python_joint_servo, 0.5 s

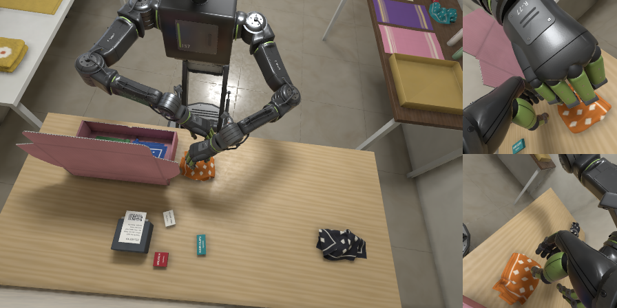R joints 88 22 -91 97 96 -53 -27, 444 58 169, 13 0 -99, -9 100 -1, 28, tips 15 26 125, 21 68 125, 4 69 125, -13 68 122, -28 70 109. L joints 74 31 -68 82 93 -68 -42, 544 70 166, 12 1 -99, -9 100 0, 29, tips 14 -25 124, 21 -68 126, 4 -69 125, -13 -69 122, -28 -71 110. Torso joints 428. Base. Camera 939 134 1082, -43 5 -90, -8 99 10
right.servo_j([1.533, 0.391, -1.581, 1.685, 1.678, -0.918, -0.463])
right.gripper.move(0.028)
right.move_thumb(0.015, 0.026, 0.125)
right.move_index(0.021, 0.068, 0.125)
right.move_middle(0.004, 0.069, 0.125)
right.move_ring(-0.013, 0.068, 0.122)
right.move_little(-0.028, 0.070, 0.109)
left.servo_j([1.289, 0.550, -1.195, 1.439, 1.618, -1.184, -0.739])
left.gripper.move(0.029)
left.move_thumb(0.014, -0.025, 0.124)
left.move_index(0.021, -0.068, 0.126)
left.move_middle(0.004, -0.069, 0.125)
left.move_ring(-0.013, -0.069, 0.122)
left.move_little(-0.028, -0.071, 0.110)
torso.move(0.428)
base.move(0.000, 0.000, 0.000)

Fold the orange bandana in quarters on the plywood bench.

right.servo_j([1.433, 0.269, -1.642, 1.552, 1.651, -0.843, -0.583])
right.gripper.move(0.027)
right.move_ring(-0.013, 0.069, 0.122)
right.move_little(-0.028, 0.071, 0.109)
left.servo_j([1.169, 0.656, -1.207, 1.469, 1.580, -1.075, -0.772])
left.move_thumb(0.015, -0.025, 0.124)
left.move_middle(0.004, -0.068, 0.126)
